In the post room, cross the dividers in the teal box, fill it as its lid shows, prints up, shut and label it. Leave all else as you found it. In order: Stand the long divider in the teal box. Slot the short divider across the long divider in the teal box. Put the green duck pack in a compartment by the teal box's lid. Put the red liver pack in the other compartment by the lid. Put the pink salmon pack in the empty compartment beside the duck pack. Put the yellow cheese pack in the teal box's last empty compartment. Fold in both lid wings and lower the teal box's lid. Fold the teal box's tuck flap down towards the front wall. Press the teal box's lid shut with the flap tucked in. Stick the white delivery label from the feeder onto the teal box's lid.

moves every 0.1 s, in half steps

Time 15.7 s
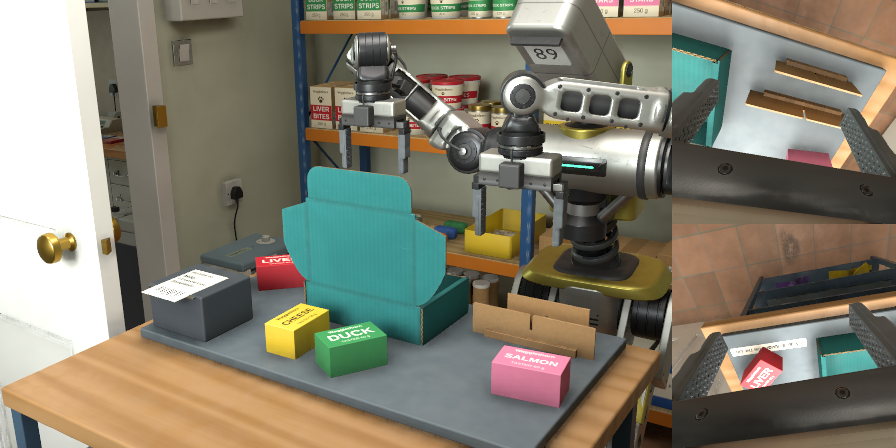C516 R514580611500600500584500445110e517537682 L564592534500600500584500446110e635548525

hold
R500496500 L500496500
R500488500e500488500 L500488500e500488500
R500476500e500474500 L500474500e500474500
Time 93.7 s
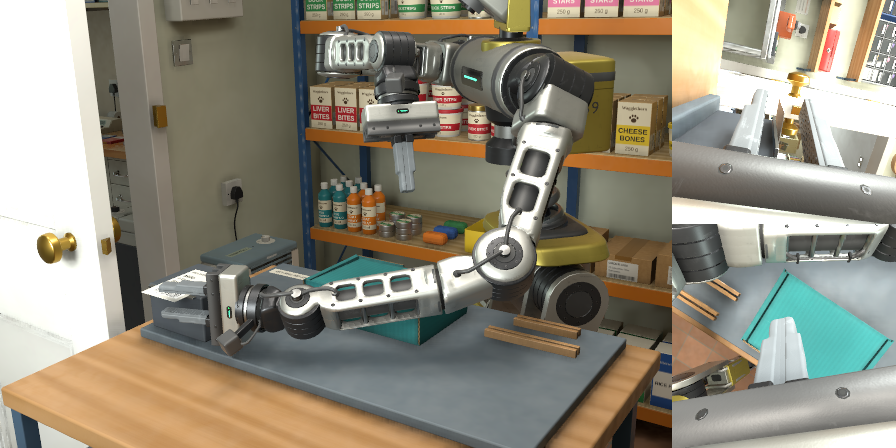C516 R523572538506591458401500487000e500529630 L430607524404500529500400500030e554592509

L496500501
hold
hold
L500500500500500500470
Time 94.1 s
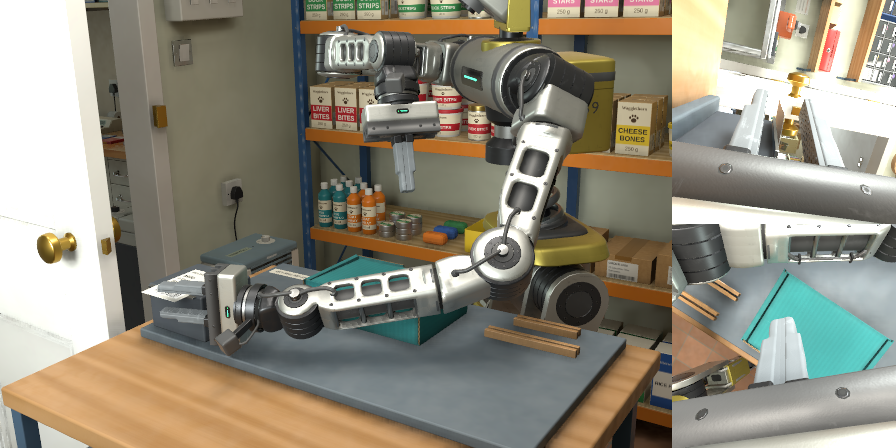C516 R523572538506591458401500487000e500529630 L430607524404500529500400500030e553592509

hold
hold
hold
hold
hold
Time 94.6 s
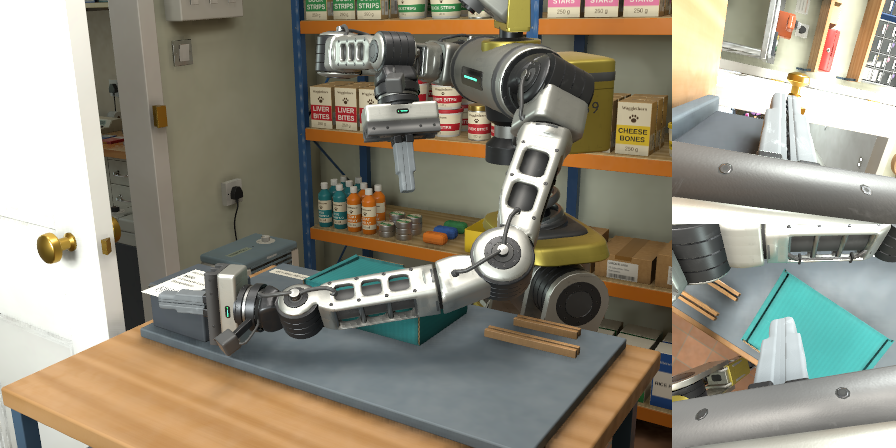C516 R523572538506591458401500487000e500529630 L430607524404500529500400500000e553592509

L496486493
L490470485
L486460478
L487462482
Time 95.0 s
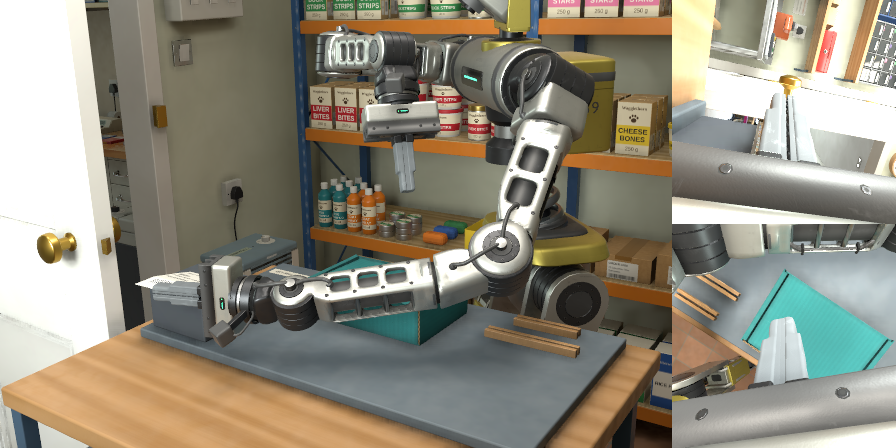C516 R523572538506591458401500487000e500529630 L428602522404500529500400500000e552589507

L495464488500506500500
L510470499500514500500
L540484518500528500500
L567496534500542500500
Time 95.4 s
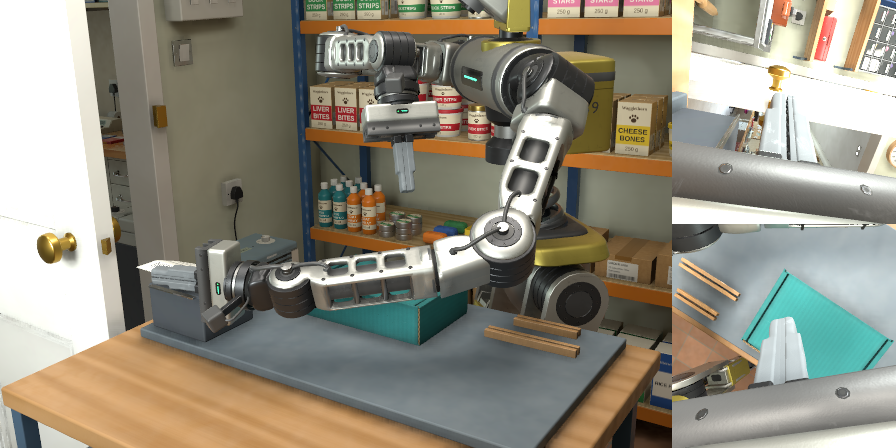C516 R523572538506591458401500487000e500529630 L431596522408500540500400500000e553583501

L584502541500550500500
L591502543500552500500
L589500542500552500500
L586494541500552500500
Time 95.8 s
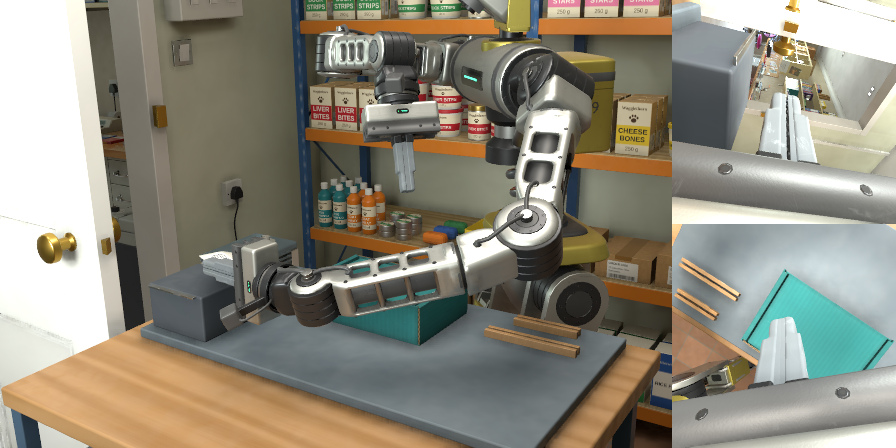C516 R523572538506591458401500487000e500529630 L450596530428500570500400500000e559578494

L585490546500554500500
L585486548500556500500
L586490550500556500500
L589496550500558500500
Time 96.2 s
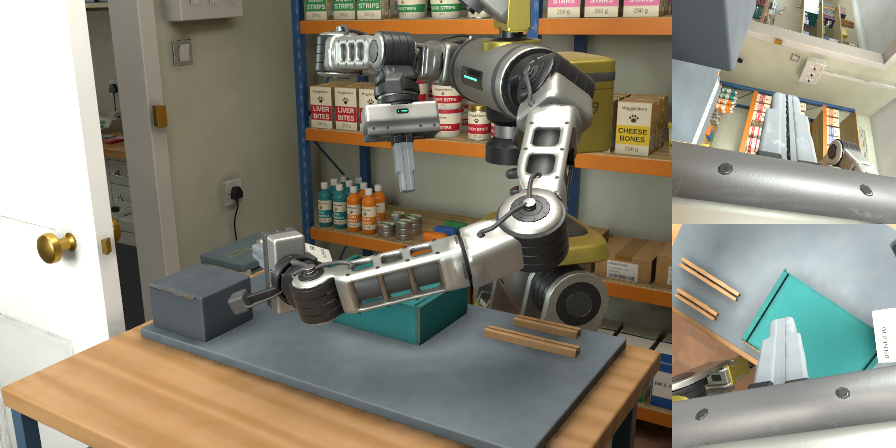C516 R523572538506591458401500487000e500529630 L468593540461500592500400500000e559575492

L596506549500562500500
L600516545500564500500e474498510
L599522538501564502500
L591522532501558502500
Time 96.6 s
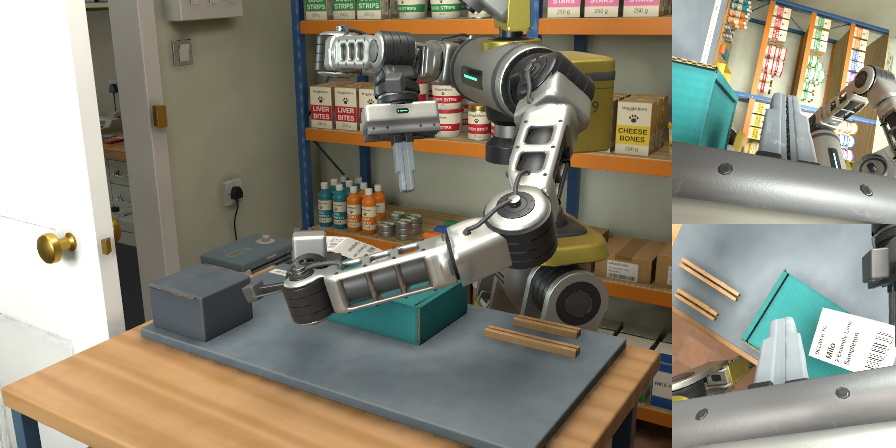C516 R523572538506591458401500487000e500528630 L489596549506500600500400500000e555575493

L571522523500546500500
L549516516500534500500
L525510507500518500500
L508504503
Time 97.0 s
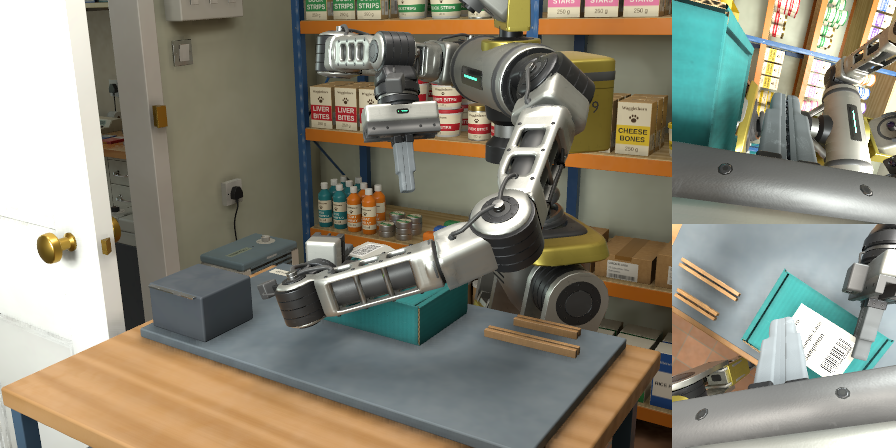C516 R523572538506591458401500487000e500528630 L500600553530500595499400500000e552576496

hold
hold
R500480500 L500510503500502500500
R500468500 L500520503500504500500
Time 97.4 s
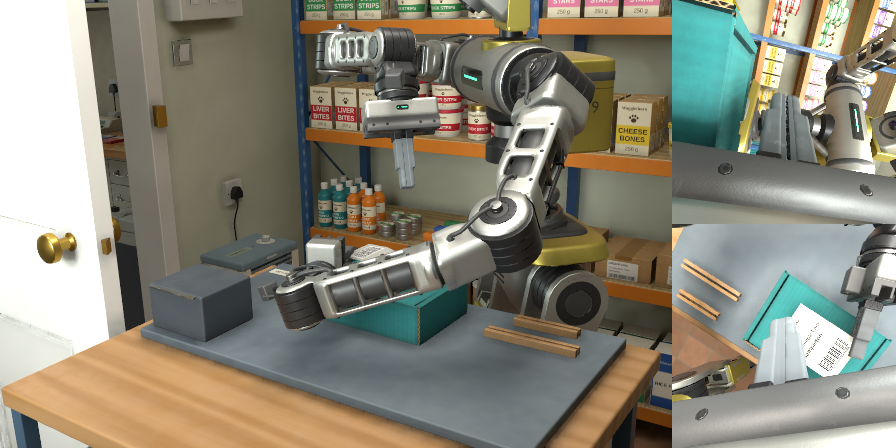C516 R523569538506591458401500487000e500528630 L501601553532500595499400500000e551577496

R500490500 L501524502
R500528500 L500522500
R500570500 L500514500
R500600500
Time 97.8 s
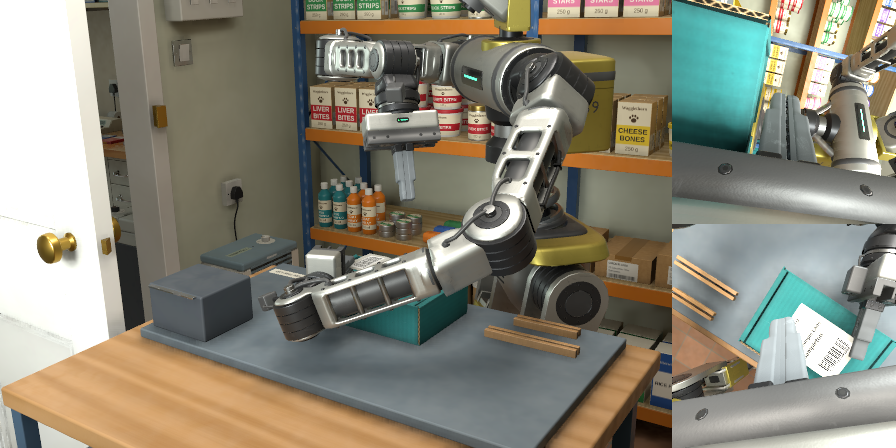C516 R523579538506591458401500487000e499530630 L501605553532500595500400500000e550578498

R500618500
R500622500
R501608502
R501586502
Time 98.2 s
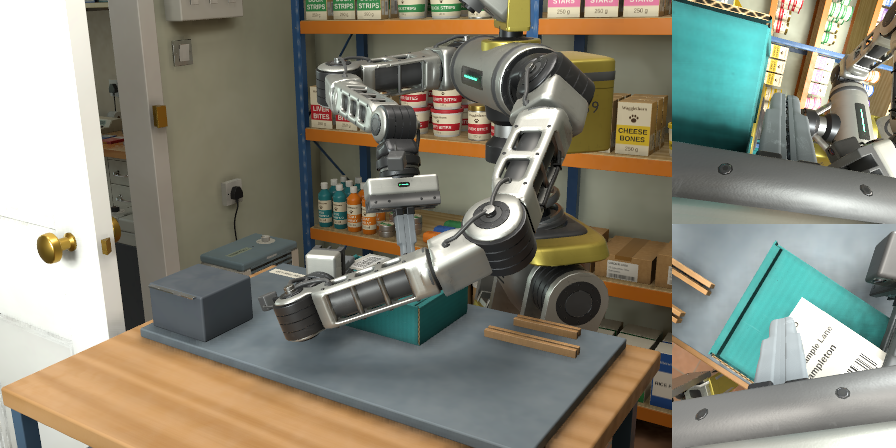C516 R523603538506591458401500487000e499542629 L501605553532500595499400500000e550578498

R500560500 L502500499
R500540500 L503498497
R500520500 L505492496
L505486496501500502522
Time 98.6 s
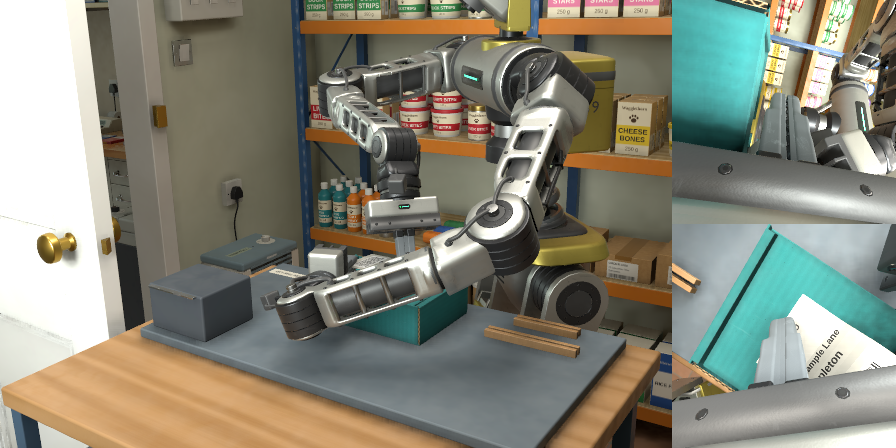C516 R523609538505590458401500487000e500547629 L502604552533500595500400500000e551578498

L502486499
hold
hold
hold
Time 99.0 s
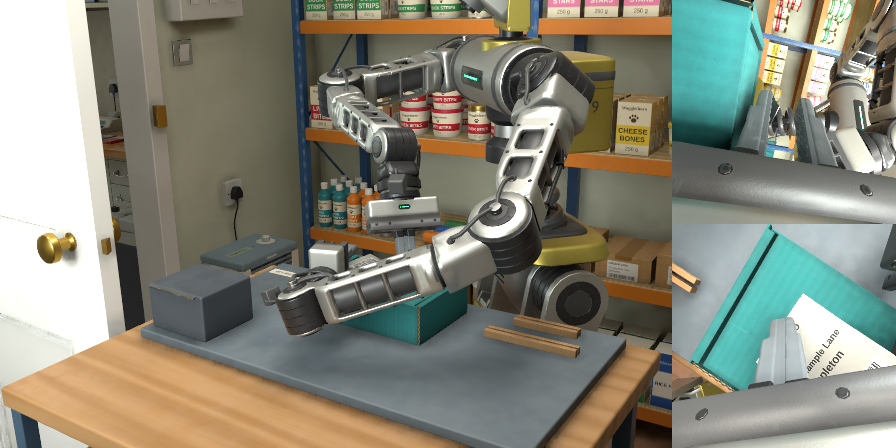C516 R523610538506590458401500487000e500547629 L502603552533500595500400500022e551577497

hold
R500506500
L496500493
L493500482
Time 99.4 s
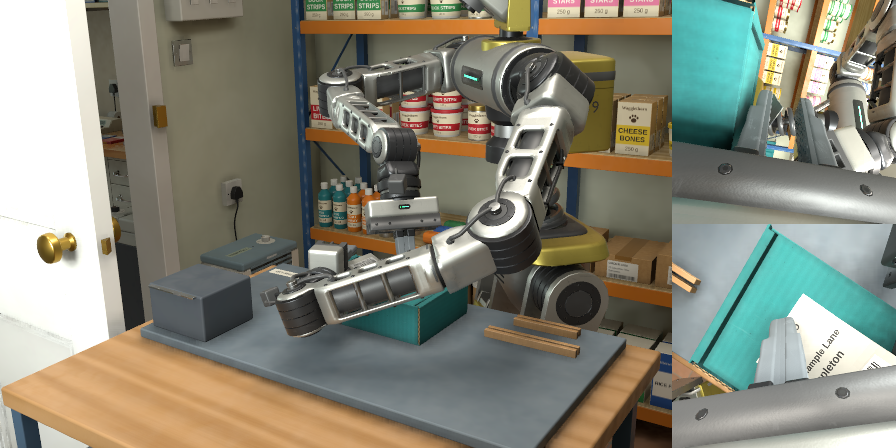C516 R523610538506590458401500487000e500547629 L501603551532500595500400500022e551577497

L492500475
L492500473
L489500469
L488500465
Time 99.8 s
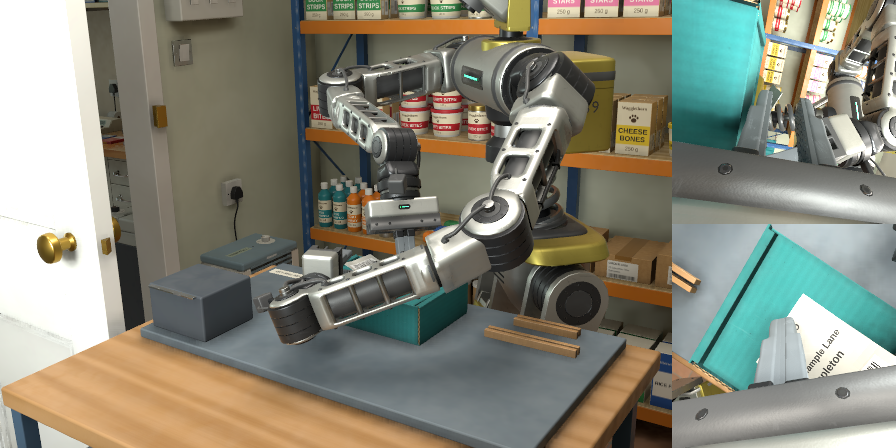C516 R523610538506590458401500487000e500547629 L500603546532500595500400500022e549577498

L491490471
L491472484
L493450492
L493434495
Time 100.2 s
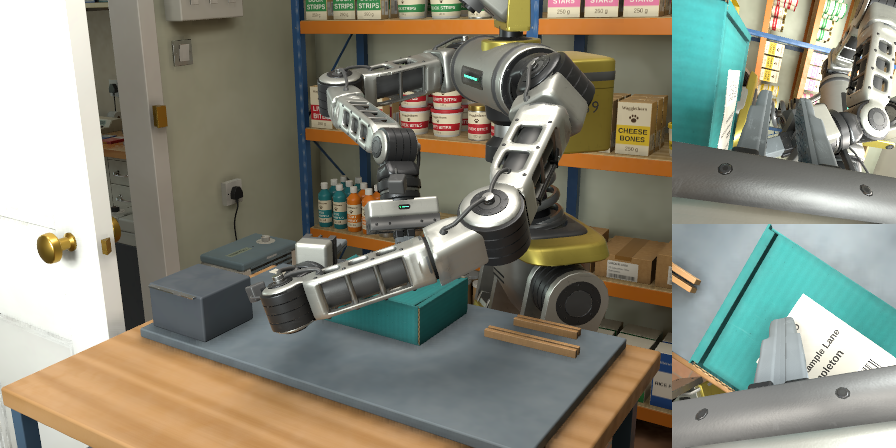C516 R523610538506590458401500487000e500547629 L498595542532500595500400500022e548574497

L495432494
L493444495
L495466497
L499486498
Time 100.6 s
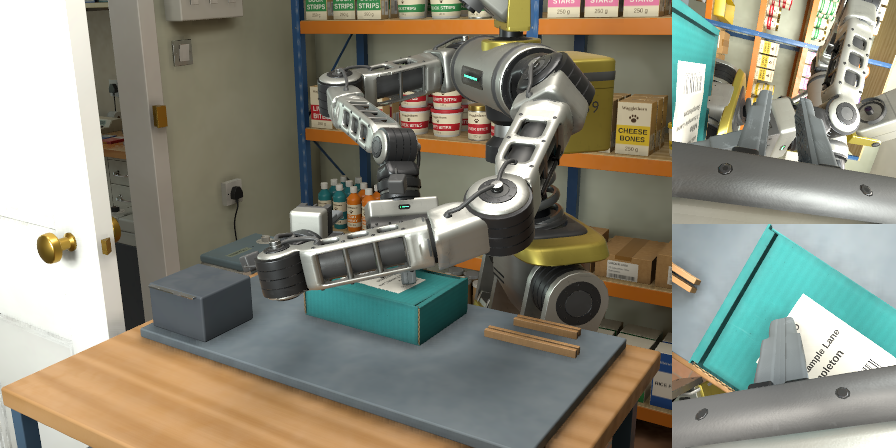C516 R523610538506590458401500487000e500547629 L496585541533500595500400500022e549570494

hold
hold
hold
hold
R497494503
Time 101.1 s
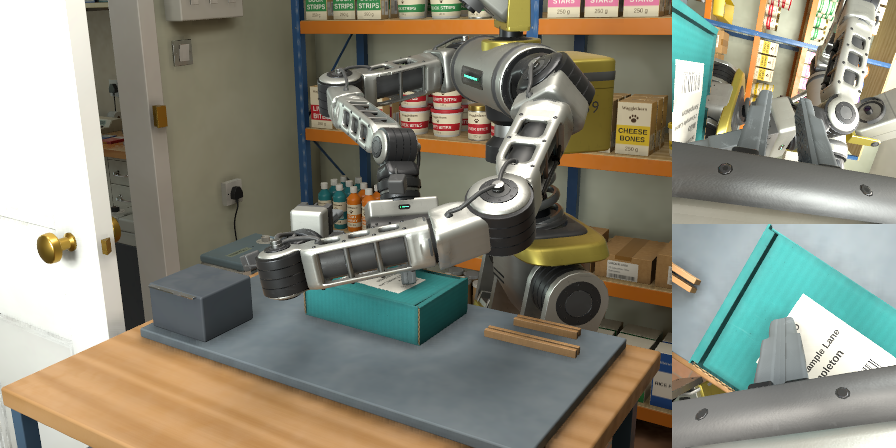C516 R523609538506590458401500487000e500547629 L497585541532500595500400500022e549570494

R492484507e494480508
R478484517e489484518
R469494525
R473510518
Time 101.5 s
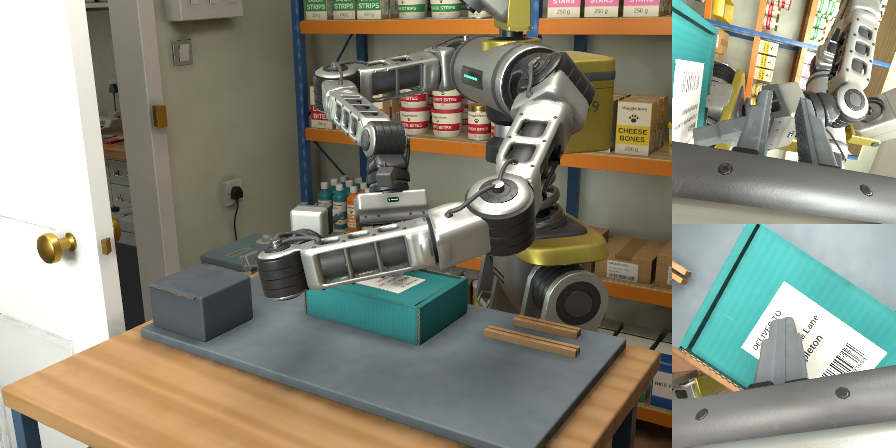C516 R518608542506591458401500487000e498545633 L497585541532500595500400500022e549570494

R487520509
R497516503
R498504501
R497494503
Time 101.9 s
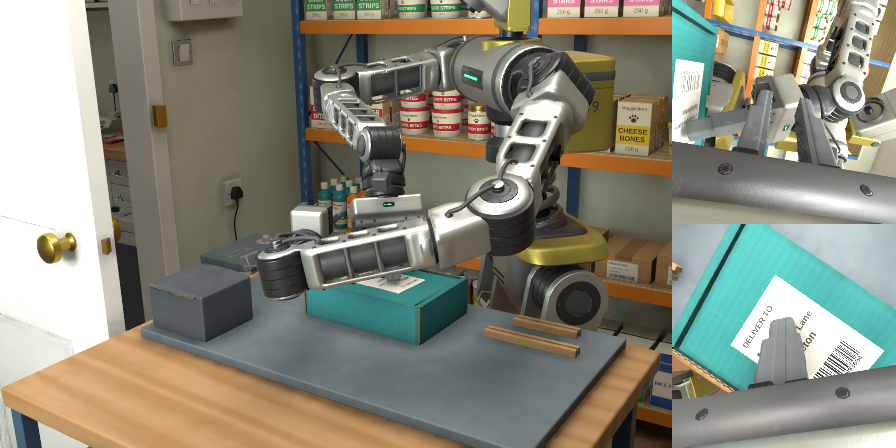C516 R517609542506590458401500487000e497546634 L497585541532500595500400500022e549570494

R492484507
R481484514
R470494523
R475510520
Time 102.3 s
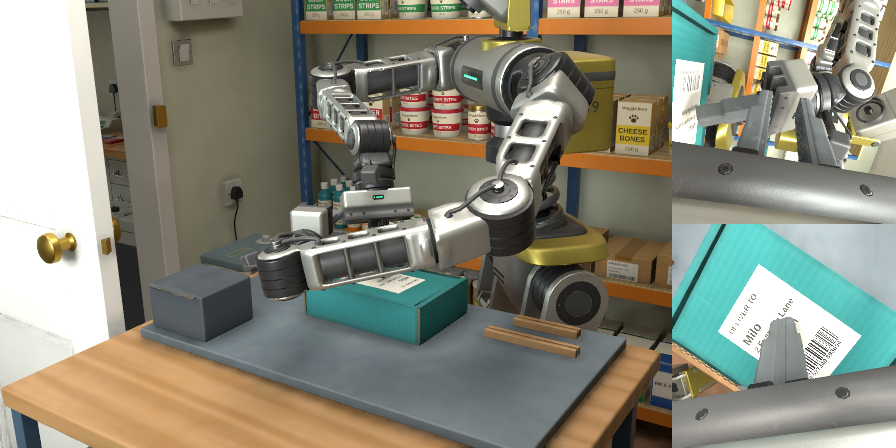C516 R513607546506591458401500487000e496545638 L497585541532500595500400500022e549570494

R487522509
R496518501
R498504501
R497494503
